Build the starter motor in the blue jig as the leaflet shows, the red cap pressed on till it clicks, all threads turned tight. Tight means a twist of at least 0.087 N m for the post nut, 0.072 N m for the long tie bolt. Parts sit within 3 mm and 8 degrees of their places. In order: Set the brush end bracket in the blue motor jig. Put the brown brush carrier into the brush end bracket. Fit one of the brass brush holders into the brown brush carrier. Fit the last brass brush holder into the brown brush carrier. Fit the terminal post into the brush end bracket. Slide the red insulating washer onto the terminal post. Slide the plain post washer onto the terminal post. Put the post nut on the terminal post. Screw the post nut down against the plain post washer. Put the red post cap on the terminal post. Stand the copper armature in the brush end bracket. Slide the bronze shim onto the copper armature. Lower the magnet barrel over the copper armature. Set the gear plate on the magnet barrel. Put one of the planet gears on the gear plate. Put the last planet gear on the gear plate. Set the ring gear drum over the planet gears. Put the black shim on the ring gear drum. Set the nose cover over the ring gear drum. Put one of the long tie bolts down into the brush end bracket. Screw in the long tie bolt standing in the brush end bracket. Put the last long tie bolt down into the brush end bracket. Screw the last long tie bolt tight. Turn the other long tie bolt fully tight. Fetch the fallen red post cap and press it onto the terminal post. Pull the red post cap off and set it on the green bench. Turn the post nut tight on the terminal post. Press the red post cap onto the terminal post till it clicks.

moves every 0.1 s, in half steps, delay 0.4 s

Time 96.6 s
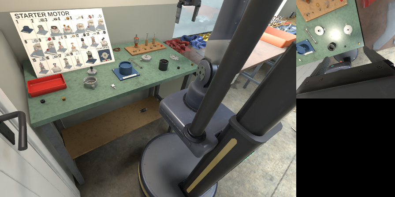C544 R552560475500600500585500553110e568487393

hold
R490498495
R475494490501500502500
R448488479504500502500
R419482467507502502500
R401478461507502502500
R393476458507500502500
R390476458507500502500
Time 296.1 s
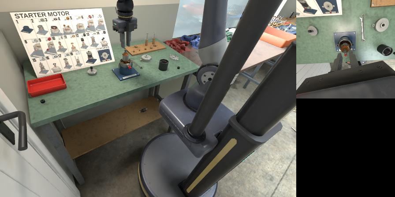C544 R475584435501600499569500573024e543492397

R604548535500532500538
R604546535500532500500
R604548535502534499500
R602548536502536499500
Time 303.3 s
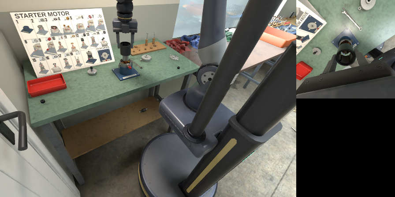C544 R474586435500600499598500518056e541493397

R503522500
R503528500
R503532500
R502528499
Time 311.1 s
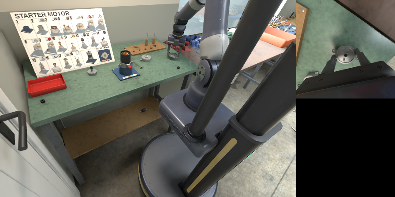C544 R548617489500600500599500485062e561501430

R414444437498452501500
R414444437498450501500
R414444437498450501500
R415444438498452501500
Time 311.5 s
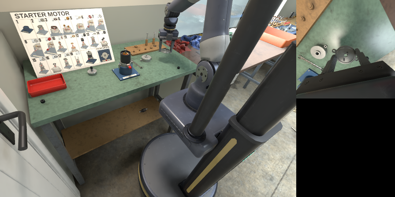C544 R530605476500600500598500518062e557495416

R413444435498450501500
R414450437500450500500
R414456437501452502500
R411470434498452501500
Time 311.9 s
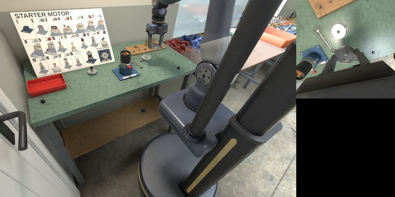C544 R512593462500600499585500553062e554491405

R411486434498452501500
R417500440498456501500
R431506451498464501500
R457510468498478501500
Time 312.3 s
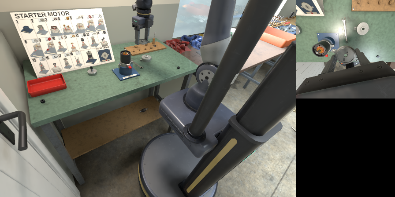C544 R492583448500600500560500580062e552490398

R483510486498490501500
R495506497
hold
R503498500
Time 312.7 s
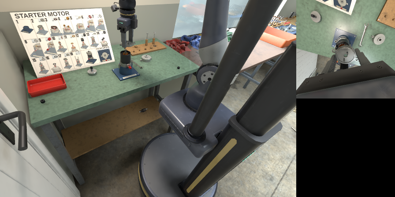C544 R476583436500600499533501594062e544492397

hold
hold
hold
hold
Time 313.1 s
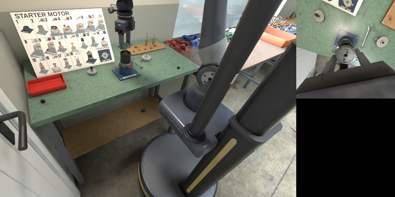C544 R474584435500600499531501595062e542492397

hold
hold
R504498502
hold
R503500500
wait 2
R503504500
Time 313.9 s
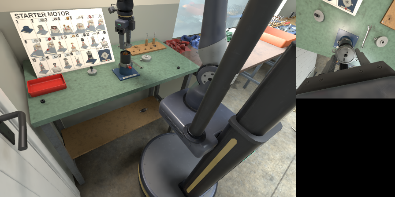C544 R475584435500600499531501595062e542492397

R503512500
R502516499
R502514499
R503508500
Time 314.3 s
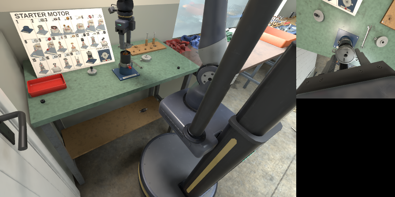C544 R474584435500600499531501595062e542492397

hold
hold
hold
hold
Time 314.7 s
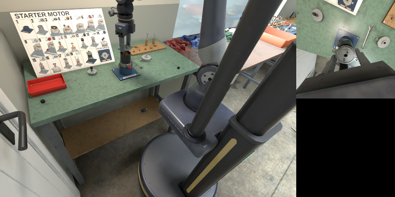C544 R474588435500600499531501595062e541493397

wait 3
R500500500503500500500
R499502498
R500504497
hold
R501502502
R501502502
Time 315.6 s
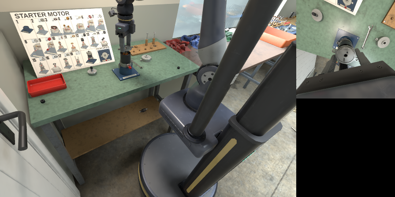C544 R474588435500600500531500595062e541493397

hold
R503500500
hold
hold
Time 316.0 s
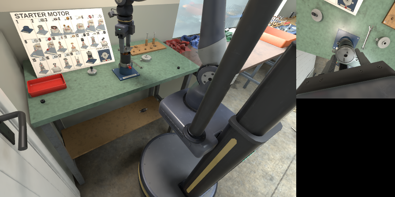C544 R474589435500600500531500595062e541493397

R502504499
R503510500
R503516500
R503518500
R503514500
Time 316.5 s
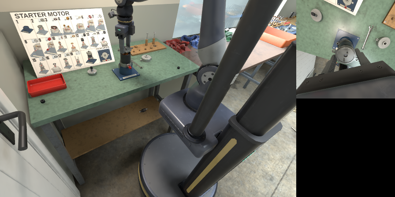C544 R474589435500600500531500595062e540493398

R503508500
hold
hold
R502502499500498500510
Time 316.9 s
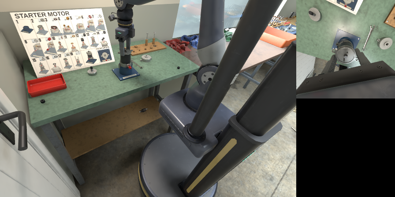C544 R474593435500600500531500595062e539493398

R502502499500498500507
R502502499500500500500
R501498502
R501494502
R503488500
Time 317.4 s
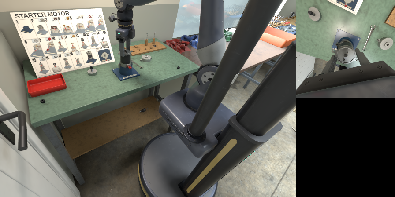C544 R474593435500600500531500595062e539494398

R503474500
R502456499
R502452499
R503460500
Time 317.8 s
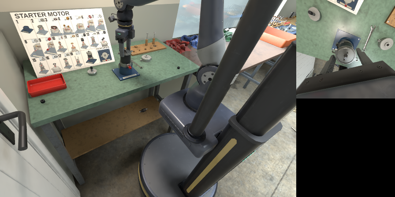C544 R474593435500600500531500595069e539494399

R503472500
hold
hold
hold
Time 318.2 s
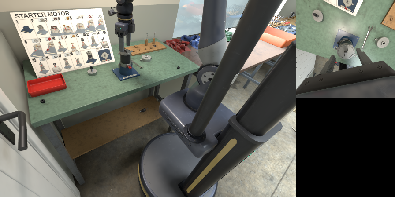C544 R474586435500600500531500595069e542492397

hold
hold
R488504489498496501460
R471510475500492503460
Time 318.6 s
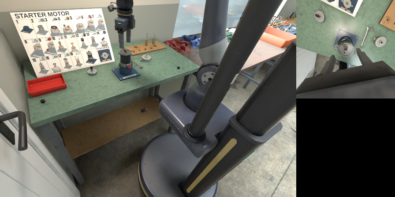C544 R474582435500600500531500595069e543492396

R445518455500488506460
R425526438499484508467
R415530428499480508500
R411532427499480508500
R407532422499480508500
R407532422499482508500
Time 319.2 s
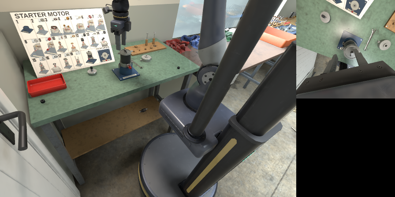C544 R468585429498600499525501597049e539493396

R407532422499482511500
R409532425499484511500
R408532424499484511500
R407530422501484510500
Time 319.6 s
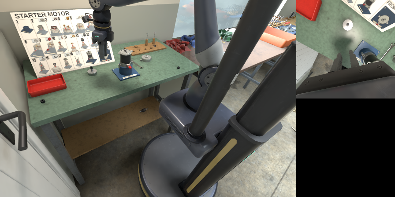C544 R448592413493600498511502599025e527498393

R408530424501486510500
R408532424501486510500
R406532425499486511500
R411530427499488511500
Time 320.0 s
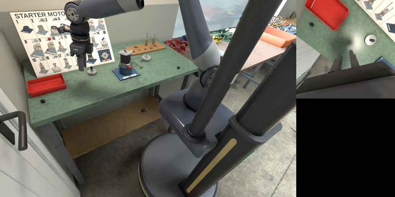C544 R427599396486599497498503600025e513507388

R419530433501490510500
R431530444501490507500
R454524465500494506500
R476518484
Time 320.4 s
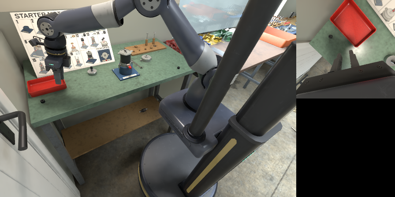C544 R407606379480598495487502599025e499520381

R493504498
R500500500
hold
hold
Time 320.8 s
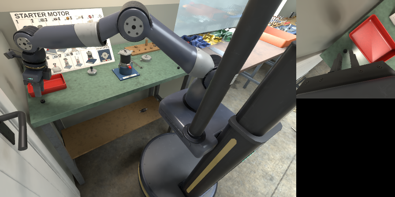C544 R392613367476597494480501598025e489536376

hold
R503508500502500493500
R504520499504500486500
R506534498504500483500
R507536499504498483500
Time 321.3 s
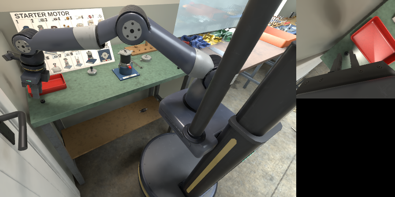C544 R391614366475597494480501598025e488538375

R506530500
R503516500500500497500
hold
R503500500
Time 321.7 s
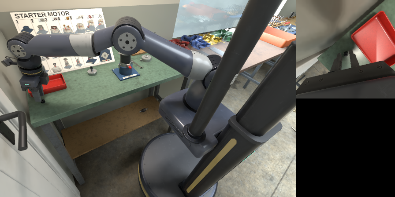C544 R392620366485599496480501598025e485546375

R503498500500500500484
hold
hold
hold
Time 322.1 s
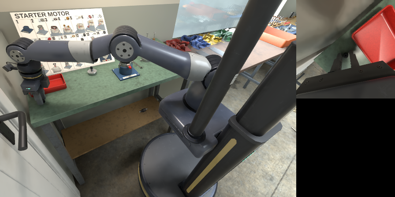C544 R392623366488599497480501598025e483553374

hold
R503498500500500500496
R503498500500500500504
hold
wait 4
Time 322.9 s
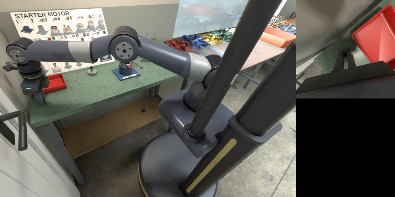C544 R392623366488599497480501598013e483553374

hold
R503492500
R504482502
R512472508500502500500
R523466517500506500500
R537464531500510500500
R552464545500514500500
R567466556502516499500
R576464564502518499500
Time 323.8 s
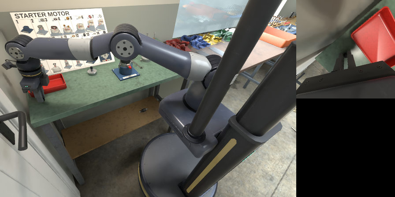C544 R393620367488599497480501598013e483550375

R582462572500522497500
R588460575500524497500
R589460576502526499500
R588458575502526499500
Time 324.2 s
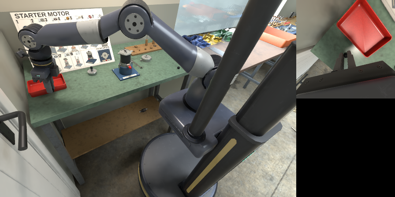C544 R403613376488599498490500599013e491531379

R588460575500526497500
R589460576502528499500
R589460576500530500500
R589458576500530500500
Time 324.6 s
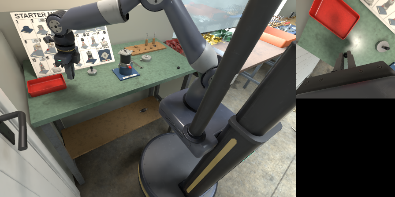C544 R421604392489599501508500600013e506513386

R589458576500532500500
R588460575502532499500
R589460576502534499500
R585462575500534500500
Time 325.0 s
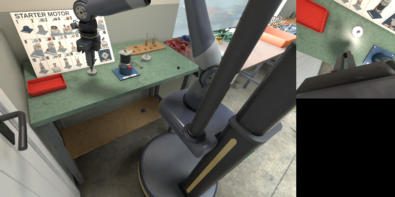C544 R440596408489599503529500596013e521501391

R574470565500530500500
R561480553500526500500
R541492536500518500500
R518500518500508500500
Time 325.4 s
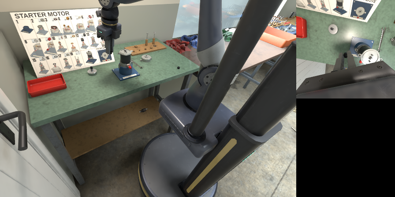C544 R459587425490599506551500586013e536494394

R507502508
hold
hold
hold
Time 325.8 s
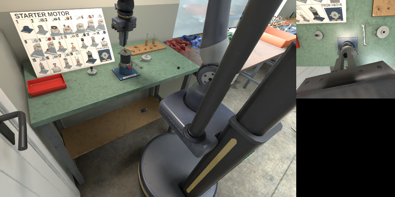C544 R472583437491599507567501574013e545491395

hold
R502504499
R503510500
R503514500500502500500
R501512502
R500508500
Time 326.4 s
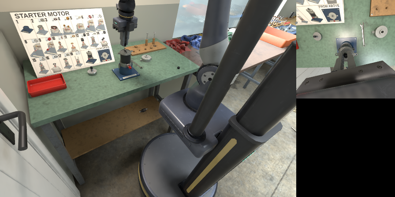C544 R472583438491599507568500574013e545491395

hold
hold
R503498500
hold
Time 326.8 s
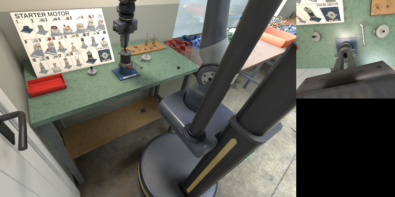C544 R472586438491599507568500573013e544491396

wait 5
R501502502501500502500
R501504502
R503506500
R503508500
R503508500
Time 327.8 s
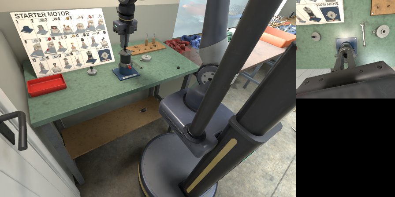C544 R472586438491599508568500573013e544491396

hold
R502500499
hold
hold
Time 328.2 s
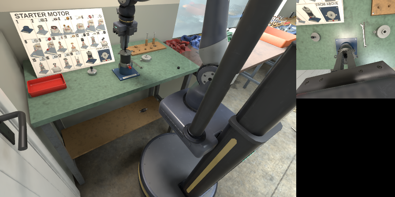C544 R472588438491599508568500573013e544491396

R503504500
R503508500
R503508500
R501506502
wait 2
